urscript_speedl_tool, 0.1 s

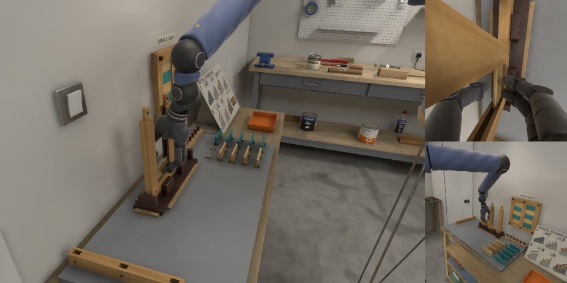R -150 494 782, -31 95 9, 90 32 -29, 22, tips 0 -23 176, 15 21 178, -15 21 178. Base. Camera 637, 2 46 89, 100 -4 0

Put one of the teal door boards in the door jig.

speedl(in_tool([0.001, 0.012, -0.122, 0.00, 0.00, 0.00]), a=5)
rq_move(218)
set_thumb([0.000, 0.000, 0.000])
set_index([0.000, 0.000, 0.000])
set_middle([0.000, 0.000, 0.000])
set_base([0.000, 0.000, 0.00])
